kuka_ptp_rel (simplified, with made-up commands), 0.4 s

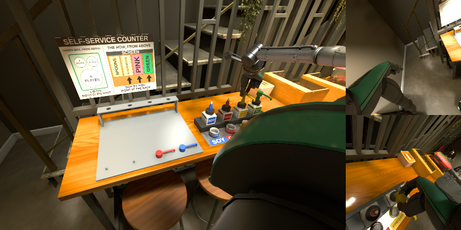R joints 41 112 -57 85 72 -64 78, 279 -758 189, 2 1 -100, 3 -100 -1, 20, tips 15 30 124, 24 65 125, 6 65 125, -10 42 56, -22 42 51. L joints 23 118 24 99 118 -92 19, 325 375 537, 0 0 -100, -100 0 0, 96, tips 15 12 123, 21 -106 124, 4 -106 125, -13 -107 122, -28 -104 102. Torso joints 399. Base. Head -45 36. Camera 67 -62 523, 57 -57 -59, -71 -71 1

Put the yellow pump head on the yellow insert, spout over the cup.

R: PTP_REL {A1 -0.87, A2 -3.85, A3 1.94, A4 -7.61, A5 -0.97, A6 -0.99, A7 -1.85}
R: GRIP(5.0)
L: PTP_REL {A1 0.07, A2 -0.08, A3 -0.05, A4 -0.01, A5 -0.05, A6 -0.04, A7 -0.04}
